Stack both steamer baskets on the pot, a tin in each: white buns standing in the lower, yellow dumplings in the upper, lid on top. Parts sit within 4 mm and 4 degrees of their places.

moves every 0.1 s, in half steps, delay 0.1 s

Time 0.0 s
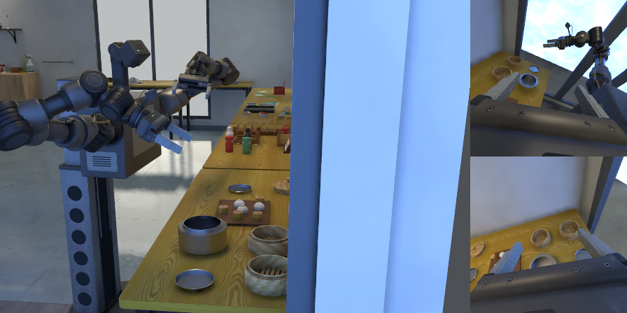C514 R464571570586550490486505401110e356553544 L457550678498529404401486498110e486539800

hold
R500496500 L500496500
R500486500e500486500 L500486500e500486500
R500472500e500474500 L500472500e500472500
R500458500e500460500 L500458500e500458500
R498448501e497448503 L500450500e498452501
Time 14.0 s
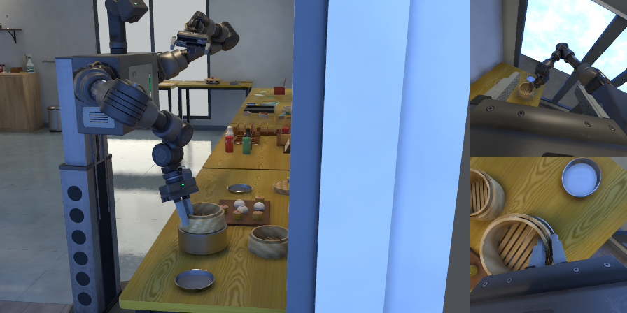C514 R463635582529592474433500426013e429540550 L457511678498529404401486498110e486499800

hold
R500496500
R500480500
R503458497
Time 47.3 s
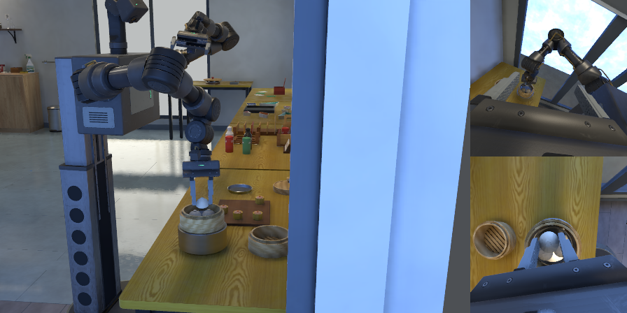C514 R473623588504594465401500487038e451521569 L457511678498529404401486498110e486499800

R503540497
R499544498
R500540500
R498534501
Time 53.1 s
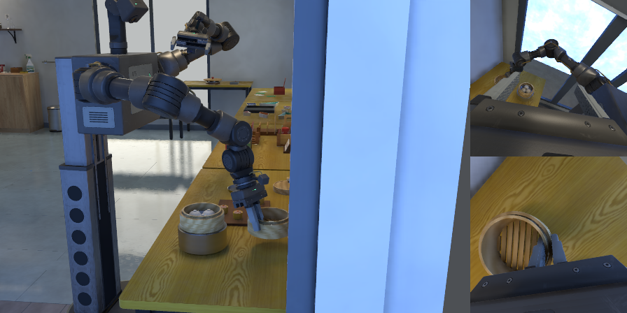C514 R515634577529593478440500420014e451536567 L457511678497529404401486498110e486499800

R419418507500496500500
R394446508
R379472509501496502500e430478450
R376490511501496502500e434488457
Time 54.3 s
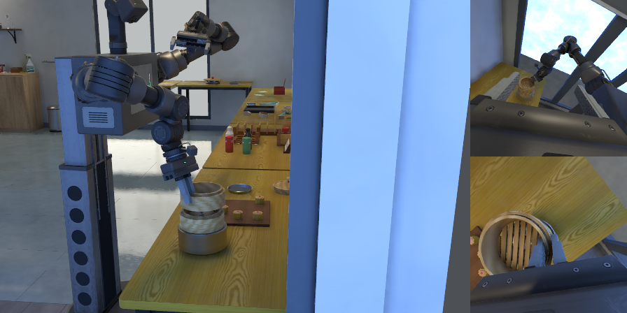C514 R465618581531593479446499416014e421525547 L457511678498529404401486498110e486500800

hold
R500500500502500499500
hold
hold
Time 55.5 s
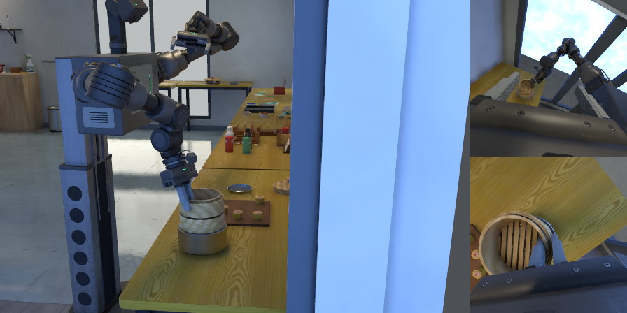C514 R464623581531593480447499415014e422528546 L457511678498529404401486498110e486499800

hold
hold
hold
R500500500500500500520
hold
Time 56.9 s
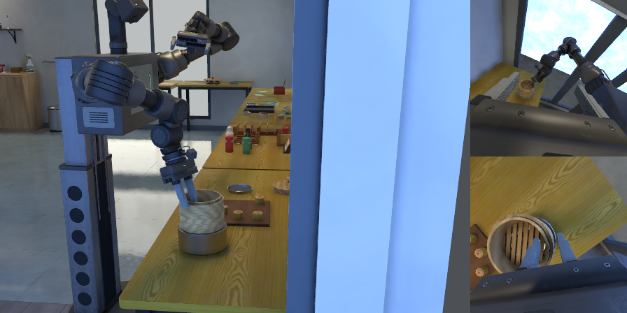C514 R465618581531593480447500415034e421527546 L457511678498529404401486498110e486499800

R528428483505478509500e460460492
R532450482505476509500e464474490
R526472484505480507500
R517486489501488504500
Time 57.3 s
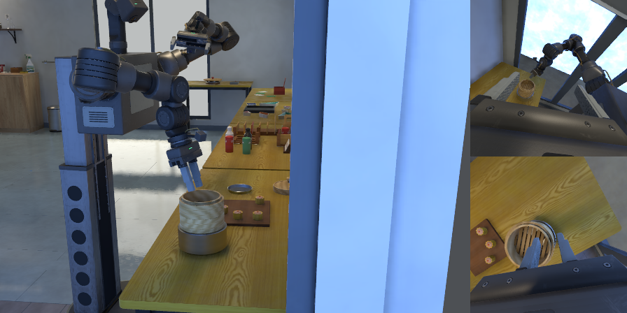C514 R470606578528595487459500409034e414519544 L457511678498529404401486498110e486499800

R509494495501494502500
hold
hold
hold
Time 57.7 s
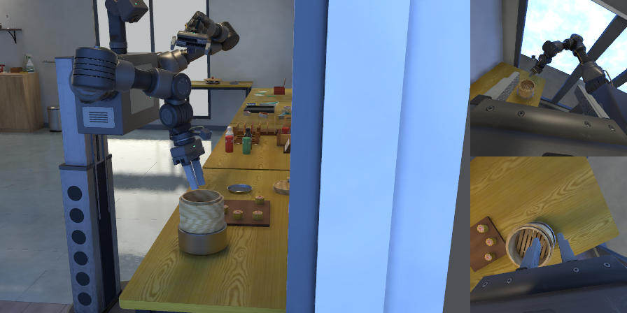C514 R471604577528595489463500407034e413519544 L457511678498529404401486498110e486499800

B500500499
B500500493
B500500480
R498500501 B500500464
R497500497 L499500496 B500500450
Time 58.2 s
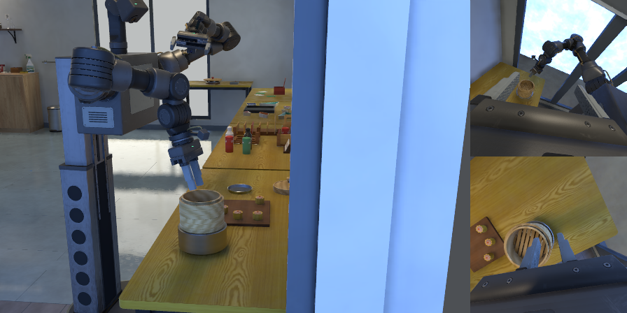C514 R469604576527595488461500408034e409519543 L457511677496529404401486500110e488499798

B500500439
R497500497 L498500494 B500500431
B500500424
B500500421
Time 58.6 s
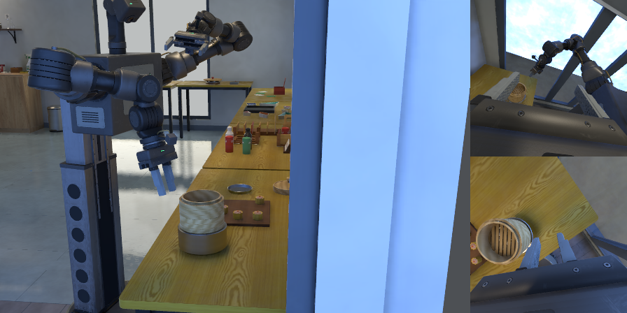C514 R447605562525595484447500415034e384519540 L452511664480529406402486516110e503499778

R497500499 B500500422
B500500425
B500500432
R501498502 B500500441
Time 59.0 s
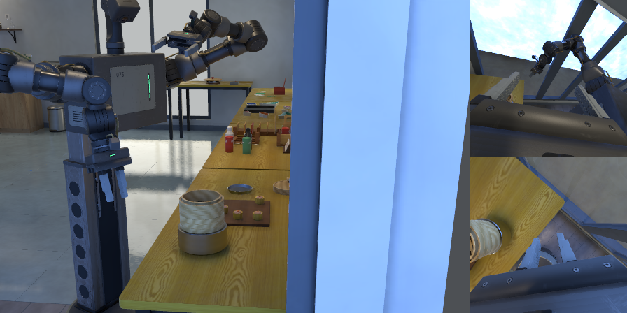C514 R415605550521595479429500429034e348519543 L442511649460529413408486537110e517499749

B500500452
R503498503 L501500504 B500500466
B500500481
R504500500
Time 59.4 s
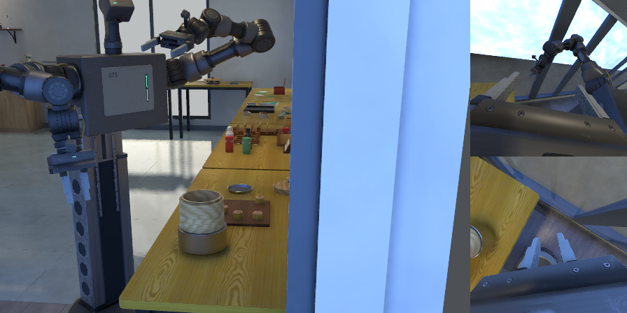C514 R394604547518595476420500440034e326519549 L434511640448530420414486550110e523499729

R504500500 L503500503
hold
hold
hold
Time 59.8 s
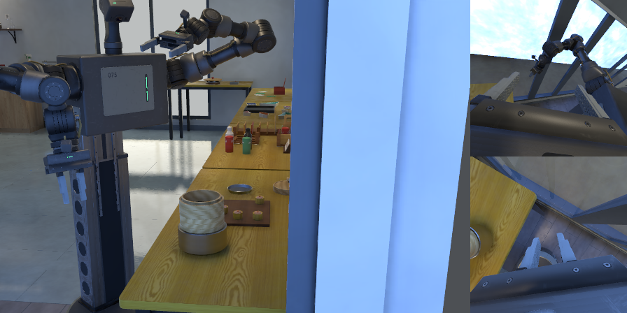C514 R393604547518595476419500441034e325519549 L434511640447529420415486551110e523499727

hold
L513518499504498500460
L529538498511498500460
L552566495520496501460
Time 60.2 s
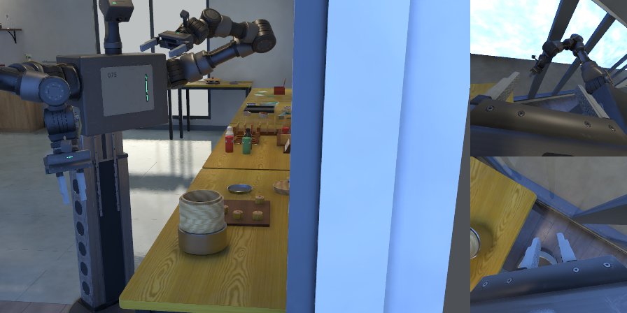C514 R392605546518595476419500441034e325519549 L434511640448530420415485550110e523500728

L565584497527494503462
L574600502531492503500
L574606508533490502500
L573608517534490500500e510540539
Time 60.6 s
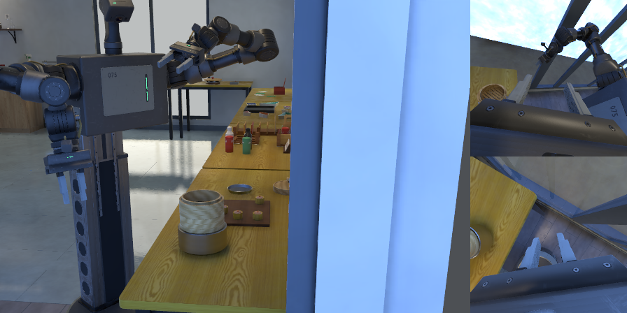C514 R393605546518595476419500441034e325519549 L445526639450541424414477544062e527510732

L571608522534488500500
L569610529534488500500
L565610537534486500500
L564610544533486498500
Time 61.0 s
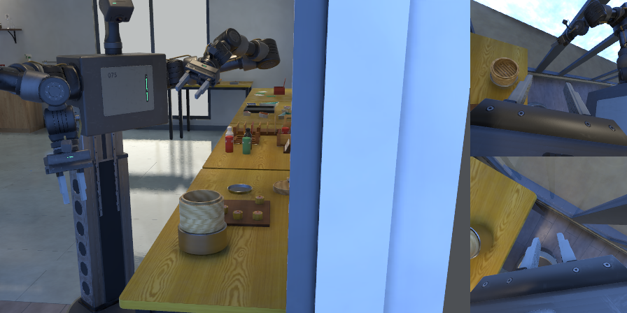C514 R393604546518595476419500441034e325519549 L459547643455557431411467532062e529518739

L560606550533484498500
L555604556533484496500e500524534
L554604563533482496500e500524539
L552602568531482497500e497522542
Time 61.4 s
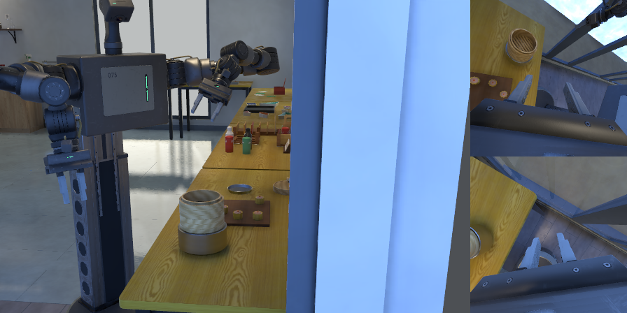C514 R393604546518595476419500441034e325519549 L471568652461571441408463515062e529525746

L549600571531482497500
L546598577530482495500
L543598580530482495500
L540594583529482493500
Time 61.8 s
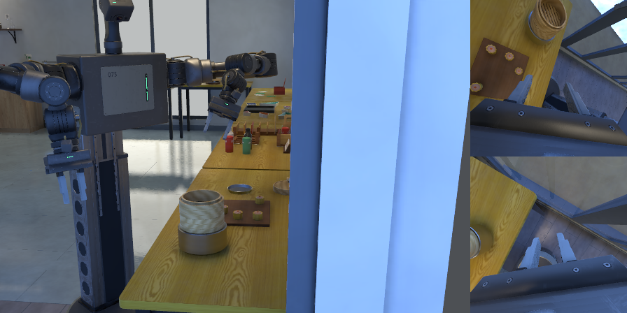C514 R393604547518595476419500441034e325518549 L480587666469583453407463497062e528530754

L536592585528482494500
L533590588527482492500
L532588590525482493500
L532586595524482491500
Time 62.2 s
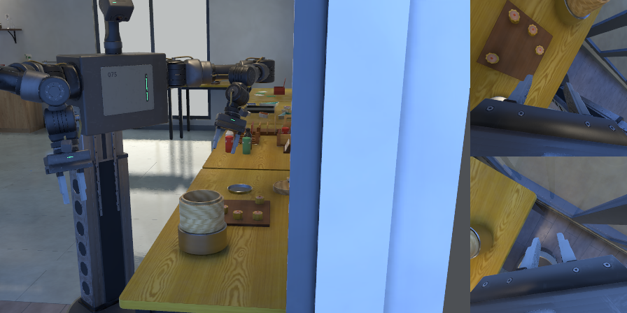C514 R393605546518595476419500441034e325519549 L487605682477591466407469479062e527536762

L532584595524480491500
L530586596524480491500
L530586596524480491500e484518536
L529584594524480489500e484520532
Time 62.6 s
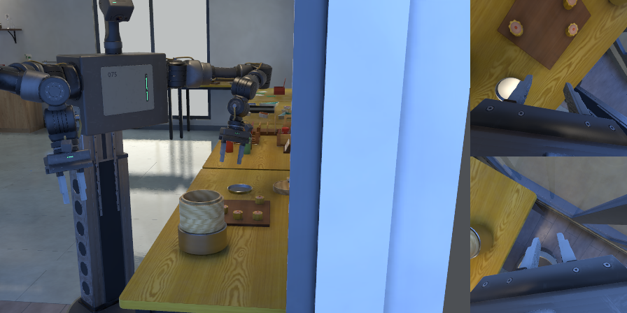C514 R393604547518595476419500441034e325518549 L493622700486597478410479463062e523542770

L531582593523480487500e485520527
L529580592521482488500
L528576586519482488500
L521560567515486490500
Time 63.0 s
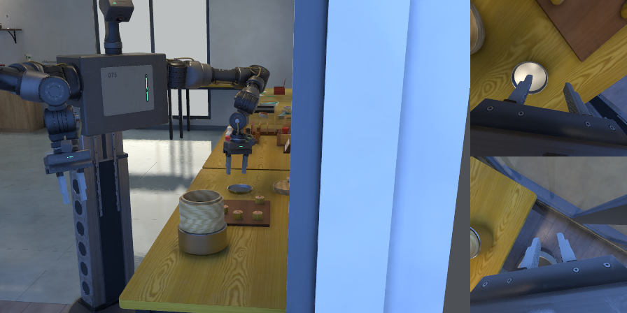C514 R393605546518595476419500441034e325519549 L499638718495600492414492449062e520546777

L514542548512490493500
L507520525505494496500
L504508509
hold
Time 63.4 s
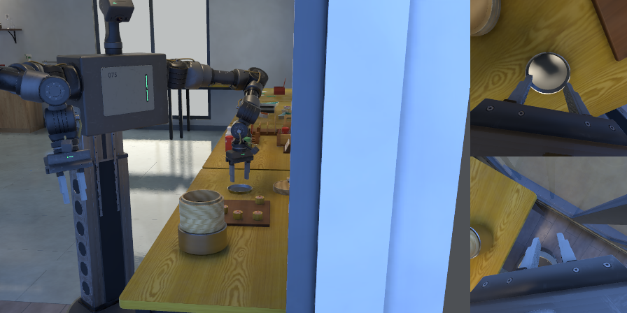C514 R393604546518595476419500441034e325519549 L502647728500600500418500443062e518548780

L500500500
hold
hold
L499510498502500499500
L499524498
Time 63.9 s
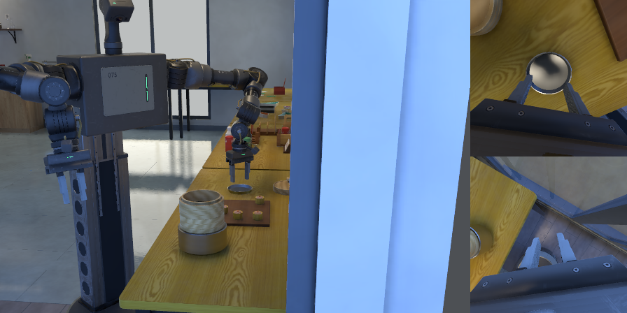C514 R393605546518595476419500441034e325519549 L502647729500600500418500443062e518548780

L499540498
L499544498
L502540499
L500530500500500500514
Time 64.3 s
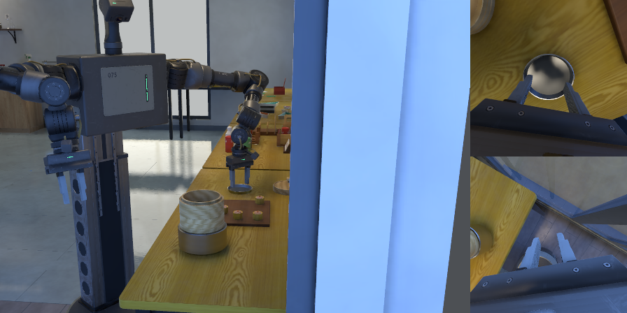C514 R393605546518595476419500441034e325519549 L502653728500600501418501443062e519552777

L500518500
hold
L500500500
hold
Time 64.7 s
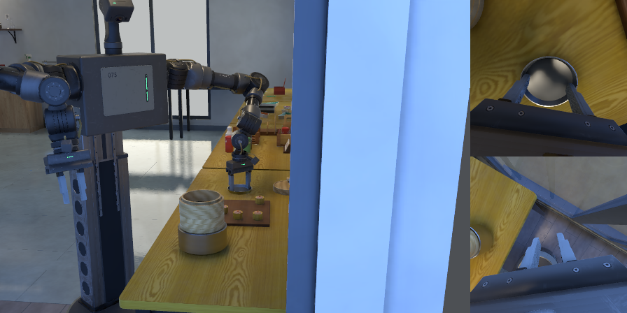C514 R393604546518595476419500441034e325519549 L502658728500600501418501442073e519554776

hold
L500480500
L499456496
L492426479
L484412457
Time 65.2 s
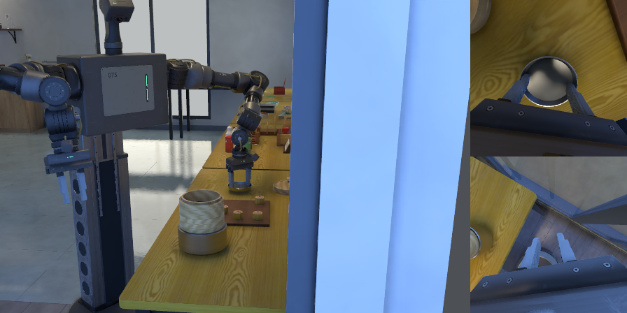C514 R393604547518595476419500441034e325519549 L502652728500600501418500442073e519552777

L477414429e537474424
L470424409e551464382
L466436393e555450346
L464444389e544436329
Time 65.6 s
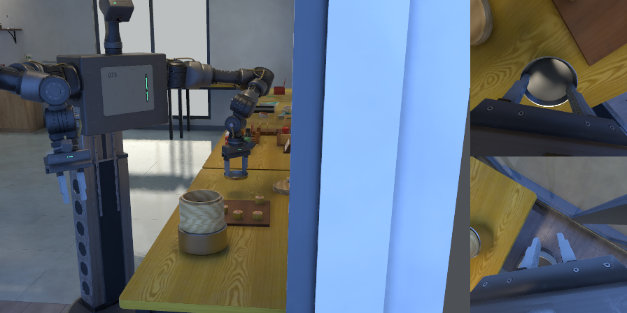C514 R393604547518595476419500441034e325519549 L497637714500600500418500442073e525547766

L464450388e527438329
Re500498500 L462454388e507436339
L463456386e496436348
L465458385e482442357
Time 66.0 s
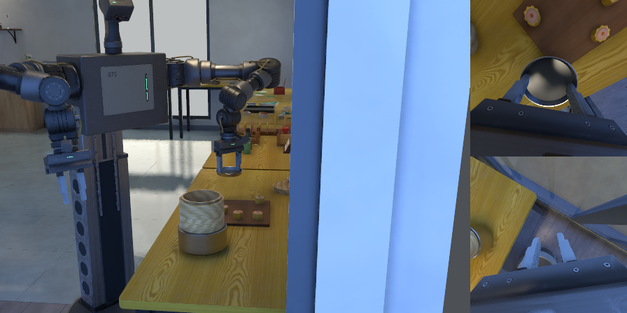C514 R393605546517595476419500441034e325518549 L490628693500600501418501442073e531535734

L469460384e473450373
L468464382
L470466381
L470470381498502501500
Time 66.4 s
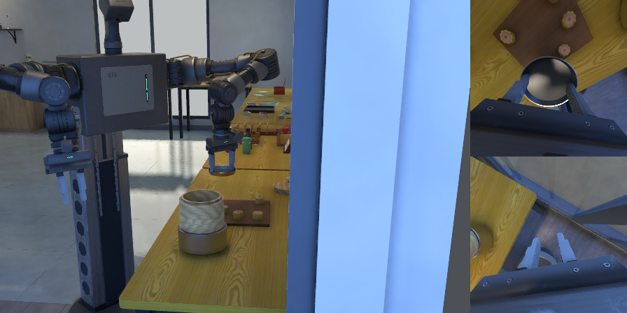C514 R393605546518595476419500441034e325518549 L484620670500600501418501442073e526525708

L472472380
L473474378
L475478377
L476480376e442486415
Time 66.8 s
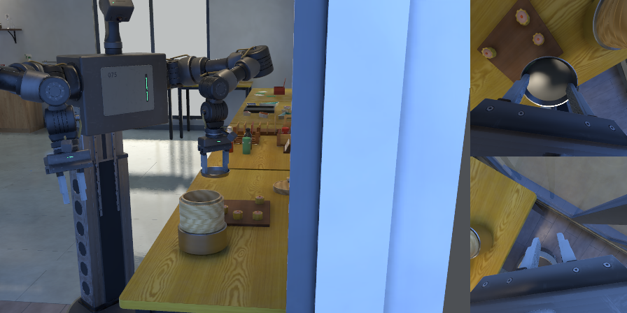C514 R393605546517595476419500441034e325518549 L479615647500600501418500443073e518522689

L479484377e436490415
L481486377e433490420
L481490377
L483492376
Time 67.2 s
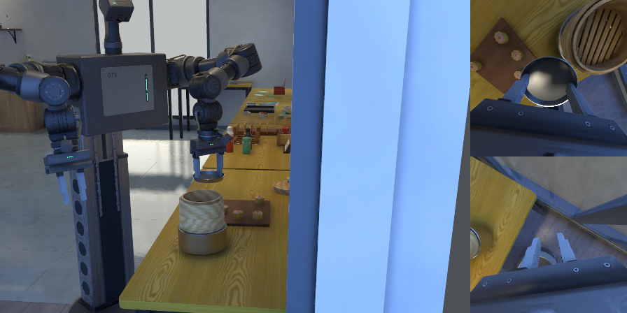C514 R393604546518595476419500441034e325518549 L475612623500600501418500443073e506520673

L484496380
L487500387
L491502409
L496500438
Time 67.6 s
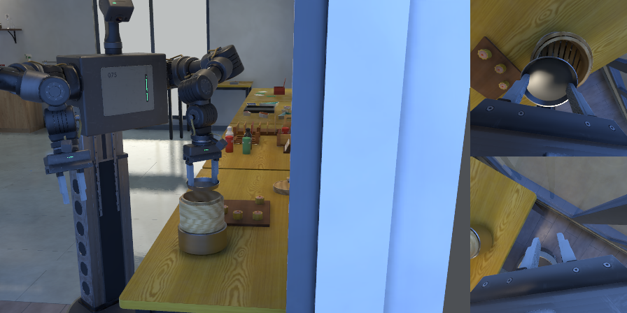C514 R393605546518595476419500441034e325518549 L472611601500600501418500443073e490521658

L499500468
hold
hold
hold
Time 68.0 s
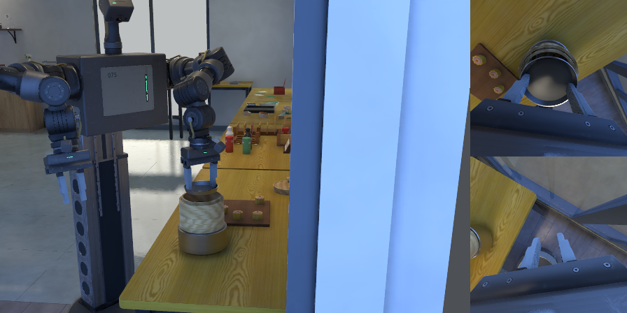C514 R393605546518595476419500441034e325518549 L472611595500600500418500443073e482523652

hold
hold
L502510499
L502522499
L502536499
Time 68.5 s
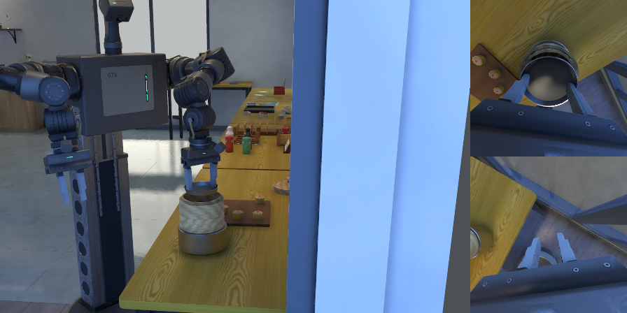C514 R393605546518595476419500441034e325518549 L472613595500600500418500443073e482523652

L500542500
L501546502
L501544502
L500536500
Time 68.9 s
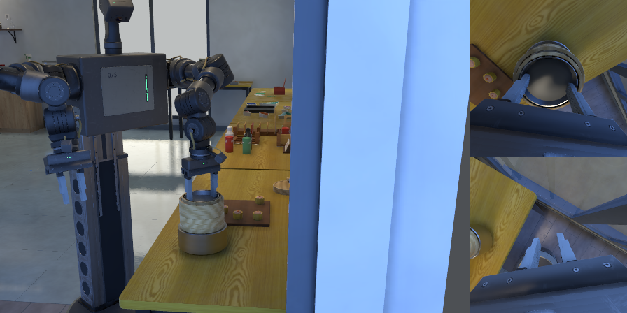C514 R393605546518595476419500441034e325518549 L472621595500600500418500443073e482528652

L500526500
L501514502
L501506502
hold
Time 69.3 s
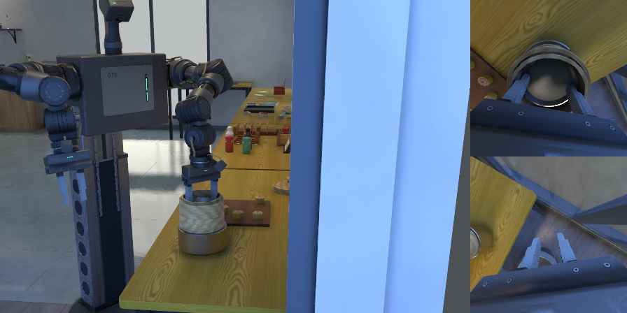C514 R393605546518595476419500441034e325518549 L472625595500600500418500443073e481532651

hold
L500498500502500499490
hold
hold
hold
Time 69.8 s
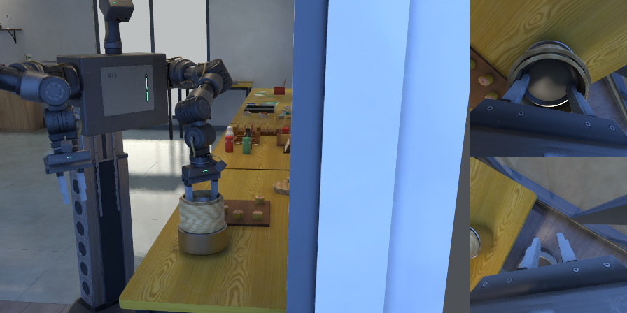C514 R393605546518595476419500441034e325518549 L472625595500600501418501443072e480532651

hold
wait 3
L500482500
L501460504
L504432516497502499500
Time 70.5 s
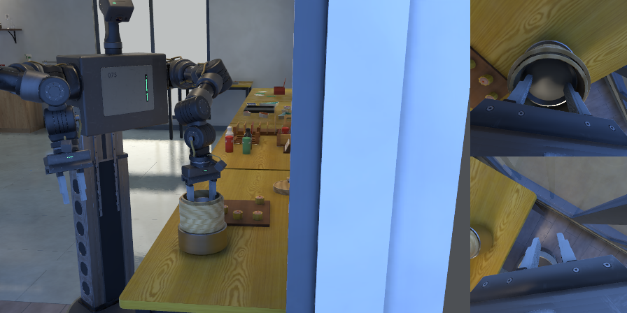C514 R393605546518595476419500441034e325518549 L472625595500600501418501443063e480532651

L506420534496502500500
L512428564492504497500
L518450592492506495477e588446574
L525484606491508493500e593470582
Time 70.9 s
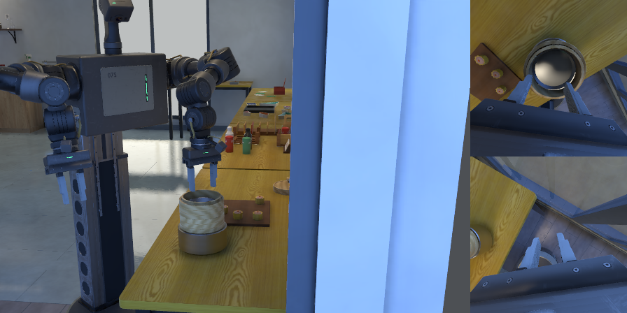C514 R392605546518595476419500441034e325518549 L473611600502600498417500444063e489521657

L533512605489508493500e587490582
L541542598487508494500
L548560587487508494500
L551572577487508494500
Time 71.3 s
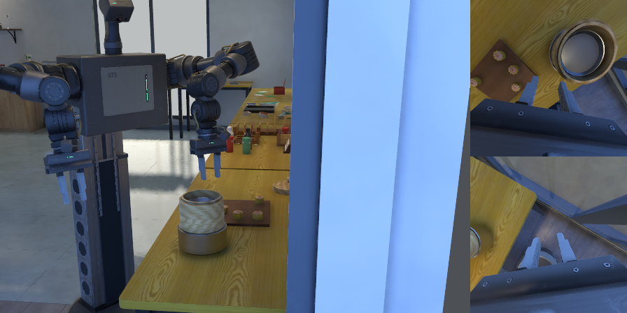C514 R393605546518595476419500441034e325519549 L479612620506599490414500449040e506518673

L552578568487508494500
L552582564486508492500
L552586559486508492500
L551584555487508494500
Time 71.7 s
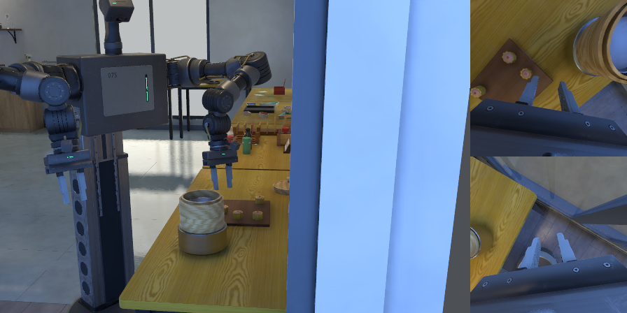C514 R393604546518595476419500441034e325519549 L489626633510598481412500453040e517529686

L546576549488506496500e535558575
L538562537490504495500
L524542525492504497500
L513524512
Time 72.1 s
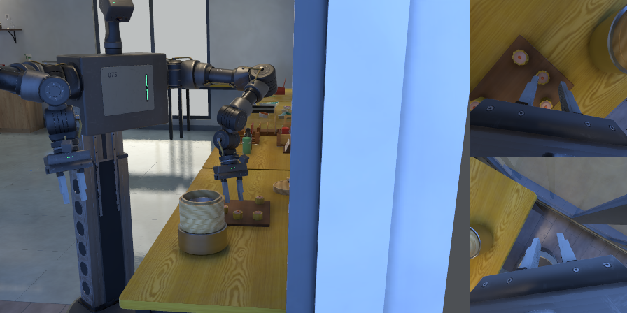C514 R393604547518595476419500441034e325518549 L497641643512595473410499457040e524540700

hold
hold
hold
hold
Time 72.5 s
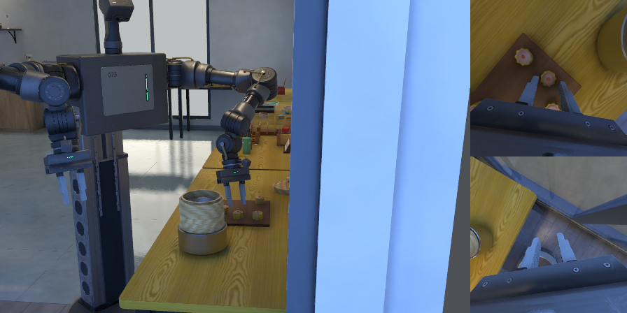C514 R393605546518595476419500441034e325518549 L499644644513595471409499458040e525543703

hold
hold
L497498499
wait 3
L505520496500498500500
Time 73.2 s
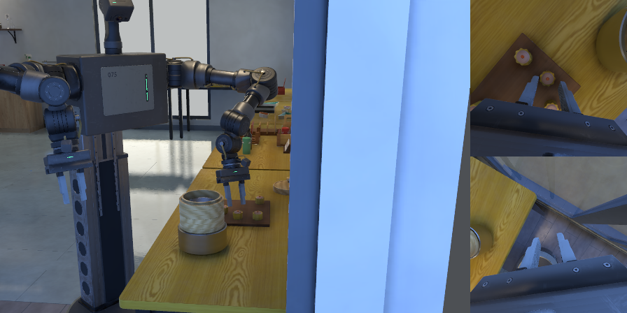C514 R393605546518595476419500441034e325518549 L499644644513595471409499458040e525543703

L508540493502498499497
L508552488
L506544487
L503528492499500498497
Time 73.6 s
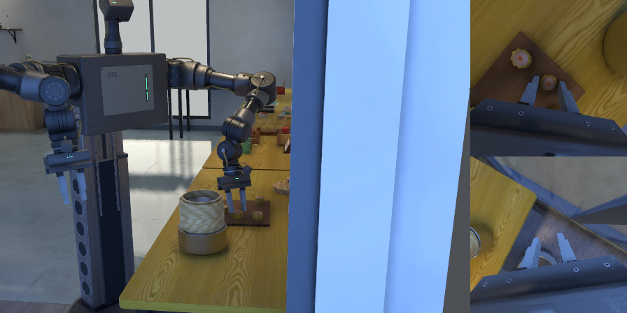C514 R393605546518595476419500441034e325518549 L500650643513595472410500457037e524547701

hold
L500500500500500500497
hold
hold
